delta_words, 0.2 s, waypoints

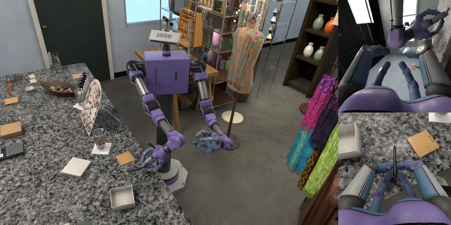R -117 1150 1089, -71 71 -6, 44 50 74, 24, tips 0 -19 179, 21 0 178, 0 25 179, -21 0 180. L 215 1022 1178, -81 -43 -41, -58 71 40, 44, tips 0 32 179, 31 0 178, 0 -32 179, -32 0 179. Camera 1209, 2 57 82, 100 -3 0

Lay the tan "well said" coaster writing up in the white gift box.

R right 8 up 35 tipaway 0 open 14t500490500i509500501m500504499r491500499 L open 1t500500500i500500500m500499500r500500500
